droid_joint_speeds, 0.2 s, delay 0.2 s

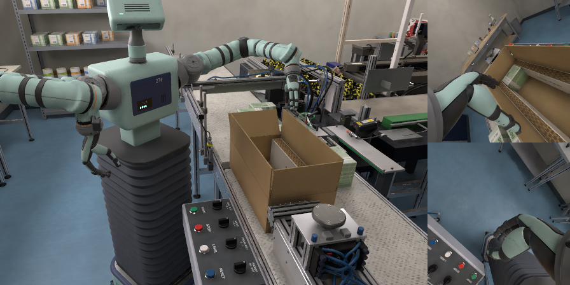R joints 62 111 -51 129 -98 98 -48, 340 -349 333, 37 53 -76, -44 -62 -65, 24, tips 12 21 104, 18 58 105, 3 58 105. L joints 53 98 -45 100 141 -66 -16, 460 378 344, 4 -3 -100, -69 72 -5, 81, tips 13 10 103, 18 -89 104, 4 -90 106. Torso joints 318. Base. Camera 1024 -701 780, -59 66 -46, 74 67 0

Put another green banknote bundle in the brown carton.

[-0.06, -0.06, -0.07, -0.17, -0.03, -0.02, -0.14, 0.70, 0.000, 0.000, 0.000, 0.000, 0.000, 0.000, 0.000, 0.000, 0.000, 0.14, -0.18, -0.02, -0.04, -0.19, -0.12, 0.25, 0.00, 0.000, 0.000, 0.000, 0.000, 0.000, 0.000, 0.000, 0.000, 0.000, 0.000, -0.195, 0.166, 0.36]
